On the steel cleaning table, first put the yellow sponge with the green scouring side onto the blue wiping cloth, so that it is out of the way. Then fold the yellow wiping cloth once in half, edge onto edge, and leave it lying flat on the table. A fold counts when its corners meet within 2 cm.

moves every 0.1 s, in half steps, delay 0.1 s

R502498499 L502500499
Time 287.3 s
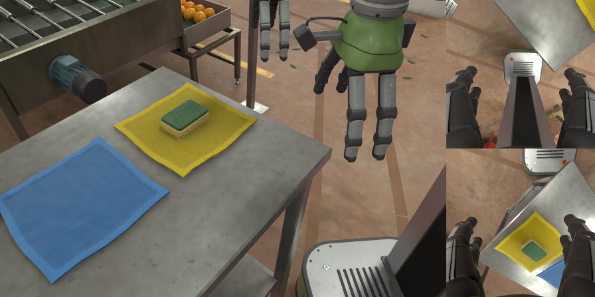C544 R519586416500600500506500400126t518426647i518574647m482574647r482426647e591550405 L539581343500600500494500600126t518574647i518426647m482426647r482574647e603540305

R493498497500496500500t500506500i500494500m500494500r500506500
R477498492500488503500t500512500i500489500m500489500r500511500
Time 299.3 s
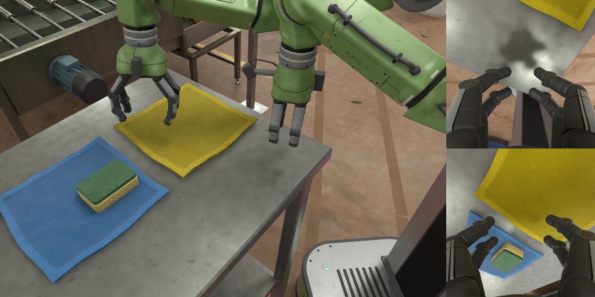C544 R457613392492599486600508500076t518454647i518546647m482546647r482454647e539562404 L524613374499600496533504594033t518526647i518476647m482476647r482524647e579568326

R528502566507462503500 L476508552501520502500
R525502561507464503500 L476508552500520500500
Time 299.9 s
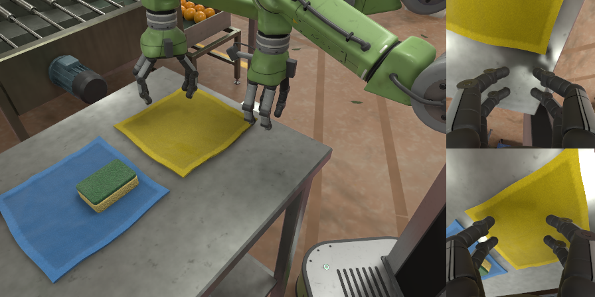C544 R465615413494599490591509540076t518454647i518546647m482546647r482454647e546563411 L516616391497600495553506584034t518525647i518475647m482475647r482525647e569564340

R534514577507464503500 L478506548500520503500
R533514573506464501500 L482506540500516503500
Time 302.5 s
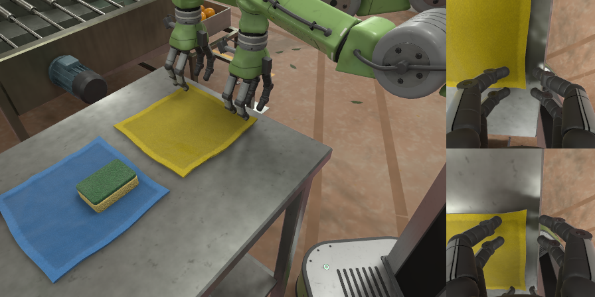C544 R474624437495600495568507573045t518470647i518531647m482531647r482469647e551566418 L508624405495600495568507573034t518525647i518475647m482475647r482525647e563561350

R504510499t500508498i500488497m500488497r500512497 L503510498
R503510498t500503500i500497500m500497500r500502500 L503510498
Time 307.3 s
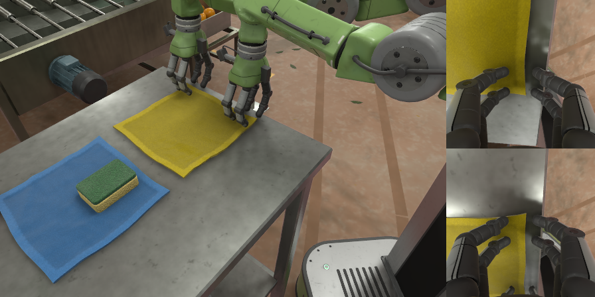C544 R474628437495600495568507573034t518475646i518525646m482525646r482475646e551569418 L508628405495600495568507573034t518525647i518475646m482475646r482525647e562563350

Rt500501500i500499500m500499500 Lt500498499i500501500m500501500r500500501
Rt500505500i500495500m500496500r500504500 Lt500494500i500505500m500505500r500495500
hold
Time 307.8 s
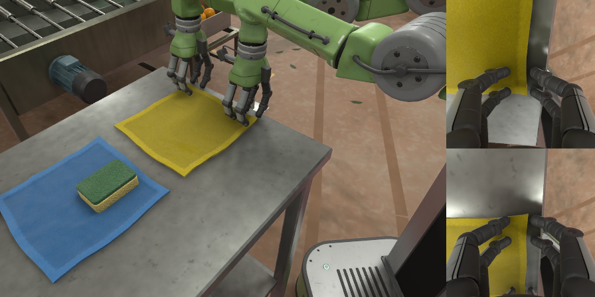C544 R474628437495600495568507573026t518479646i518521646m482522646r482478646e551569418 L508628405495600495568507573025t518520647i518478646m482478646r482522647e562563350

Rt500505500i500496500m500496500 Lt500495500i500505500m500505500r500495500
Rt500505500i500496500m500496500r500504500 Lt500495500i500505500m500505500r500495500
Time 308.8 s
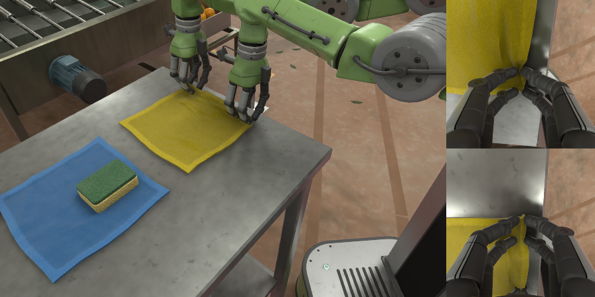C544 R474628437495600495568507573003t518492647i518512647m482511646r482488646e551569418 L508628405494600495568507573001t518506648i518489647m482490647r482509647e563563350

Rt500502499i500494499m500495500r500504500 Lt500494499i500502499m500506499r500494499
Ri500493499m500495500r500505500 Lt500498499m500507499r500493499
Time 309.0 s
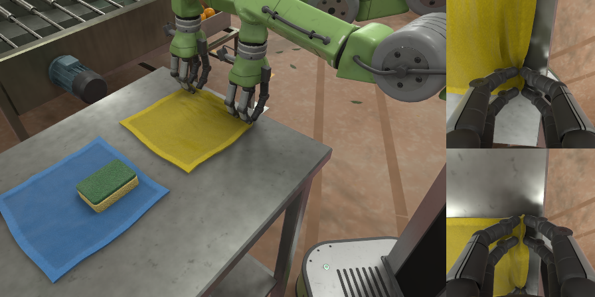C544 R474628437495600495567507573002t518493648i518512648m482510647r482489647e551569418 L508627405494600495568507573000t518505648i518489648m482490648r482508648e563563350

Ri500492499m500495500r500506500 Lt500494497i500508497m500507497r500493497
R502504499i500498499m500494499 Lt500485492i500522490m500520490r500480489
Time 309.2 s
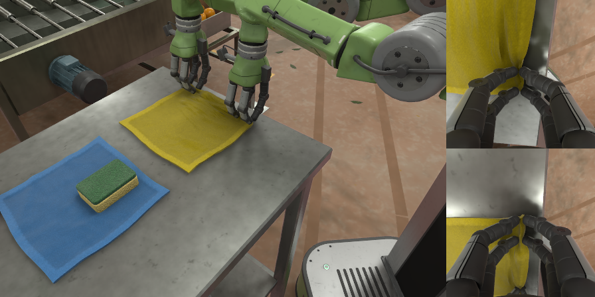C544 R474628437495600495568507573002t518491648i518509648m482509648r482490648e551569418 L508627405494600495568507573000t518504648i518488648m482491648r482507648e563562350

Rm500493499r500502499 Lt500477486i500534481m500532480r500468479
Rt500505498i500493497m500493497r500507497 Lt500473483i500538476m500537476r500464475
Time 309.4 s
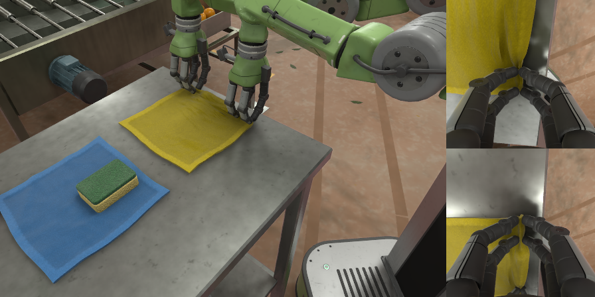C544 R474627437495600495568507573002t518491647i518510648m482509648r482490648e551569418 L508627405494600495568507573000t518503647i518489647m482491647r482506647e563562350

Rt500514494i500479491m500480490r500520490
Rt500522488i500467482m500469481r500533481 Lt500478486i500534478m500532478r500468478
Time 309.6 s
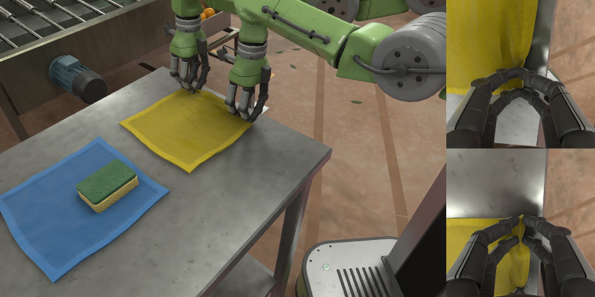C544 R474628437495600495568507573000t518492647i518508647m482508647r482490647e551569418 L508628405494600495568507573000t518500646i518492646m482495646r482504646e563563350

Rt500526484i500463475m500464475r500538475
Ri500464476
Rr500537476
Lr500467477
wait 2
L503494498t500479487i500533479m500530480r500469479
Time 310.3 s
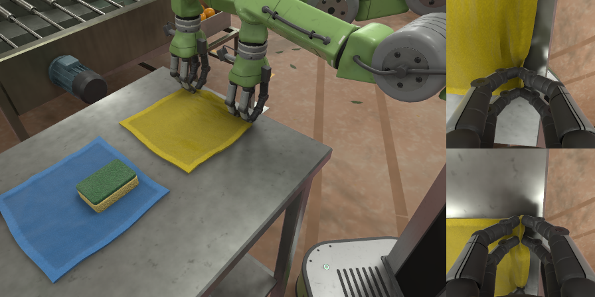C544 R474628437495600495568507573000t518493647i518508647m482508647r482491647e551569418 L508628405494600495568507573000t518500646i518491646m482495646r482504646e563563350

L503484498t500494494i500518489m500515490r500485490
L502474499t500514500i500496498m500492499r500509499
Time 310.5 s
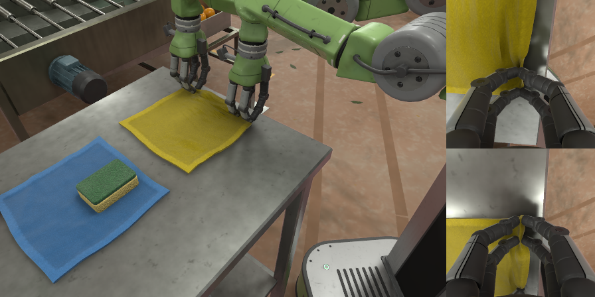C544 R474628437495600495568507573000t518493647i518508647m482508647r482491647e551569418 L509626405495600495568507573000t518501646i518492646m482494646r482504646e563562350

Rm500464476 L500468497t500522501i500484501m500481501r500521501
L502468499t500520502i500482502
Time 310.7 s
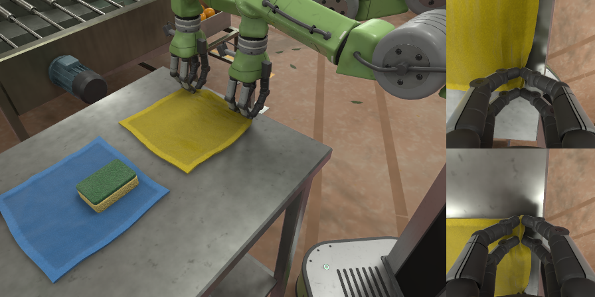C544 R474628437495600495568507573000t518493647i518508647m482508647r482491647e551569418 L508622405495600495568507573016t518517646i518485646m482484646r482515646e563561350

L502474499500502500500t500513501i500486502
L502484499r500506500
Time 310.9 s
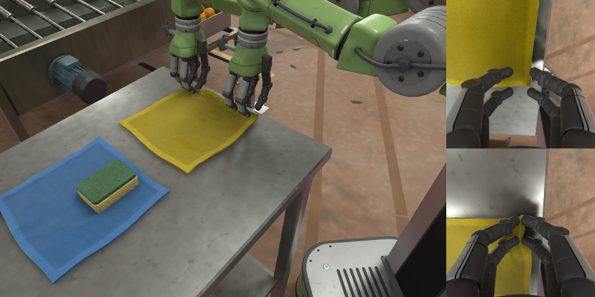C544 R474628437495600495568507573000t518493647i518508647m482508647r482491647e551569418 L508620405495600495569507572032t518524647i518476647m482477647r482524647e563560350

L502494499500500500500
hold
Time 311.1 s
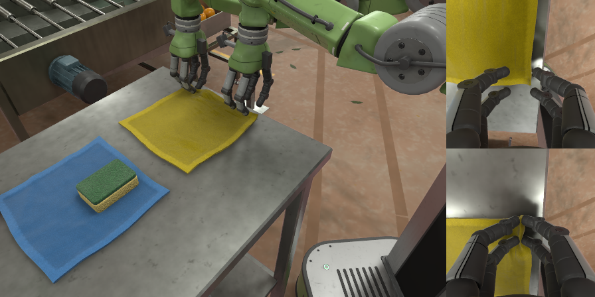C544 R474628437495600495568507573000t518493647i518508647m482508647r482491647e551569418 L508619405495600495569507572034t518525647i518475647m482476647r482525647e563560350

hold
L505512504
L507522510
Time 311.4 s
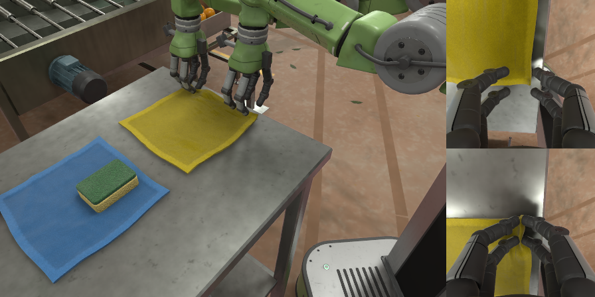C544 R474628437495600495568507573000t518493647i518508647m482508647r482491647e551569418 L509620406495600495569507572034t518525647i518475647m482476647r482525647e563560350

L506524508500502500500
L504518505
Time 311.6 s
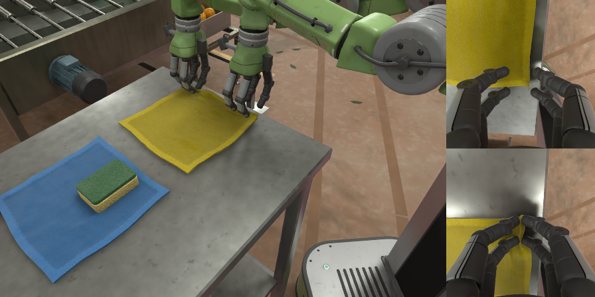C544 R474628437495600495568507573000t518493647i518508647m482508647r482491647e551569418 L509623407495600495569507572034t518525647i518475647m482476647r482525647e562560351

L506518501
L504516499
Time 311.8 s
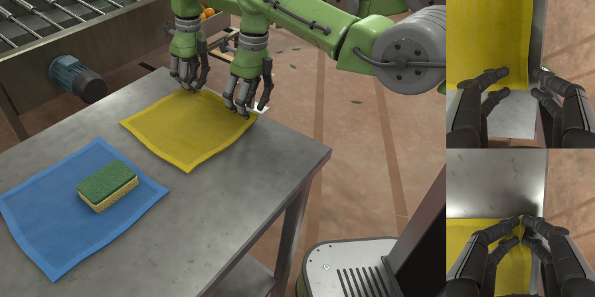C544 R474628437495600495568507573000t518493647i518508647m482508647r482491647e551569418 L509625407495600495569507572034t518525647i518475647m482476647r482525647e563561351

L502518499
L502516499
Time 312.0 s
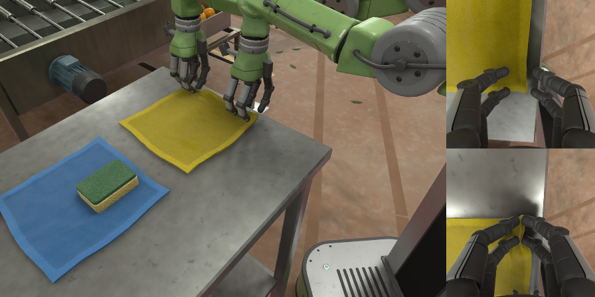C544 R474628437495600495568507573000t518493647i518508647m482508647r482491647e551569418 L510627407495600495569507572034t518525647i518475647m482476647r482525647e563562351

L502510499
hold
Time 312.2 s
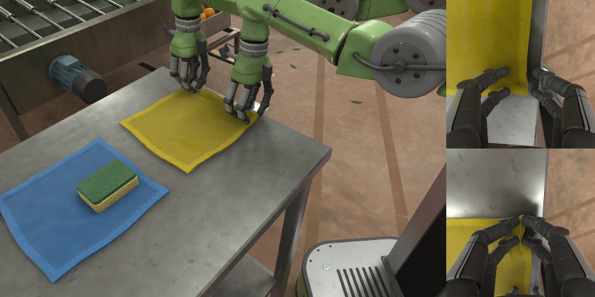C544 R474628437495600495568507573000t518493647i518508647m482508647r482491647e551569418 L509628407495600495569507572034t518525646i518475647m482475647r482524646e563562351

hold
Lt500496501i500506500m500505500r500496501
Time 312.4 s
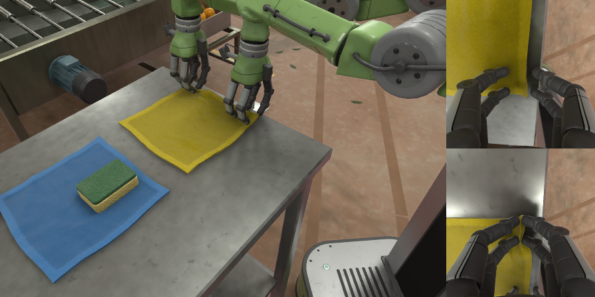C544 R474628437495600495568507573000t518493647i518508647m482507647r482491647e551569418 L509628407495600495569507572034t518525646i518475647m482475647r482524646e563562351

Lt500496500
Lt500495500m500505500r500496500
